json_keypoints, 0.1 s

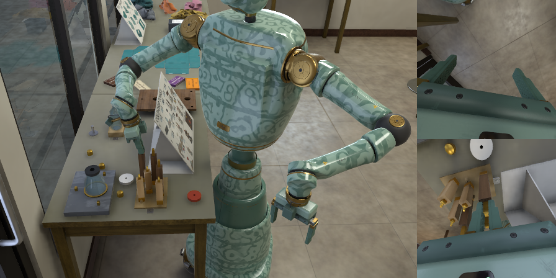R 377 -206 170, -15 15 -98, -72 -70 0, 10. L 331 421 174, 0 0 -100, 0 100 0, 110. Base. Camera 1098 742 1051, -62 -53 -58, -66 75 3
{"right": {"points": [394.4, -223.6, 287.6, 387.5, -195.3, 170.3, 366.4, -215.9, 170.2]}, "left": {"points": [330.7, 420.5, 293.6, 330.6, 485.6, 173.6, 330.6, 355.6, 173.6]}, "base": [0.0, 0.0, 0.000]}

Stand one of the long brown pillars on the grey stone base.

{"right": {"points": [396.4, -226.1, 315.5, 387.2, -200.7, 198.2, 372.3, -214.0, 198.2]}, "left": {"points": [330.4, 420.5, 293.7, 330.4, 485.6, 173.7, 330.4, 355.6, 173.7]}}
